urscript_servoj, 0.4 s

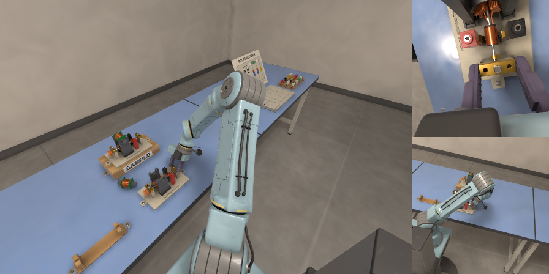R joints 65 45 39 114 -16 53 -135, 431 -185 832, -1 51 -86, 100 1 0, 39. Torso joints 461. Base. Camera -4 121 1458, 50 -57 -65, -75 -66 0
servoj([1.1354, 0.7887, 0.6750, 1.9835, -0.2708, 0.9314, -2.3562])
rq_move(116)
set_torso([0.461])
set_base([0.000, 0.000, 0.0000])

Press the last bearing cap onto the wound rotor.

servoj([1.1187, 0.8204, 0.6598, 1.9858, -0.2719, 0.8904, -2.3402])
rq_move(149)
